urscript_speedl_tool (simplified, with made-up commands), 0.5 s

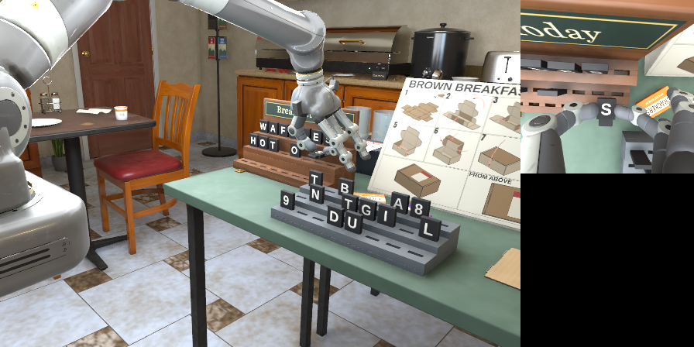R 150 248 994, 20 96 19, 71 -1 -71, 24, tips 0 -26 158, 30 106 171, 0 21 160, -30 106 171. Base. Camera 340, 0 29 96, 100 -1 0

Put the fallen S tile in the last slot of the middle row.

speedl(in_tool([-0.038, -0.049, -0.015, 0.00, -0.09, 0.00]), a=5)
rq_move(239)
set_thumb([0.000, 0.000, 0.000])
set_index([0.000, 0.000, 0.000])
set_middle([0.000, 0.000, 0.000])
set_ring([0.000, 0.000, 0.000])
set_base([0.000, 0.000, 0.000])
